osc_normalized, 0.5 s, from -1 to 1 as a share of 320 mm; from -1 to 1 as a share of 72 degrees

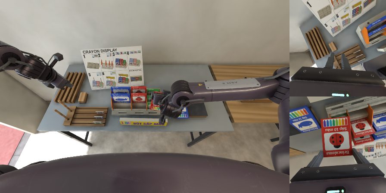R 480 -92 232, 73 2 -68, 8 99 12, 93. L 512 400 289, 39 0 -92, -53 -82 -22, 22. Base. Head 0 57. Camera 126 2 773, 54 0 -84, 0 -100 0

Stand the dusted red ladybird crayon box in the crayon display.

[0.030, 0.333, 0.075, -0.006, -0.278, 0.019, -0.51, 0.000, 0.002, 0.000, 0.000, 0.000, 0.000, 0.60, 0.000, 0.000, 0.000, 0.000, 0.000]
